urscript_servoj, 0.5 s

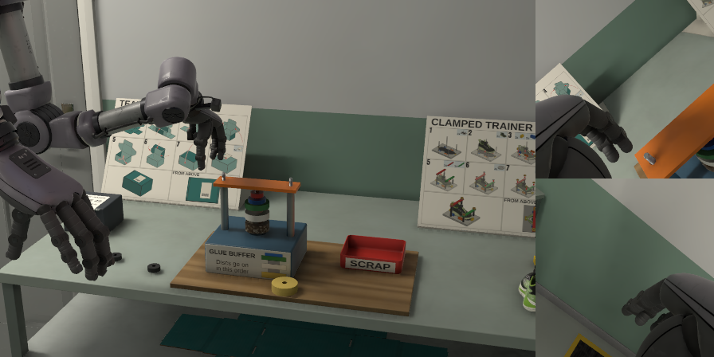R joints 7 35 122 30 -88 18, 486 -386 389, 0 0 -100, 100 0 0, 96, tips 15 -12 123, 26 105 124, 5 106 125, -16 106 122, -40 102 103. L joints 4 0 104 -37 -101 73, 413 376 268, 0 0 -100, -12 -99 0, 60, tips 15 -9 125, 24 -84 125, 5 -84 125, -11 -40 66, -27 -38 59. Torso joints 736. Base. Camera 928 -1095 763, -24 91 -33, 97 25 0
servoj([0.1304, 0.6166, 2.1338, 0.5270, -1.5320, 0.3139]) # right
rq_move(0) # right
set_thumb([0.015, -0.012, 0.123]) # right
set_index([0.026, 0.105, 0.124]) # right
set_middle([0.005, 0.106, 0.125]) # right
set_ring([-0.016, 0.106, 0.122]) # right
set_little([-0.040, 0.102, 0.103]) # right
servoj([0.0734, 0.0070, 1.8235, -0.6436, -1.7603, 1.2806]) # left
rq_move(95) # left
set_thumb([0.015, -0.009, 0.125]) # left
set_index([0.024, -0.084, 0.125]) # left
set_middle([0.005, -0.084, 0.125]) # left
set_ring([-0.011, -0.040, 0.066]) # left
set_little([-0.027, -0.038, 0.059]) # left
set_torso([0.736])
set_base([0.000, 0.000, 0.0000])

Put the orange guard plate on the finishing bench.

servoj([0.1287, 0.6195, 2.1348, 0.5293, -1.5319, 0.3157]) # right
servoj([0.3602, 0.0790, 1.4047, -0.5770, -1.7088, 1.4286]) # left
rq_move(96) # left
set_index([0.024, -0.085, 0.125]) # left
set_base([0.000, 0.000, -0.0005])
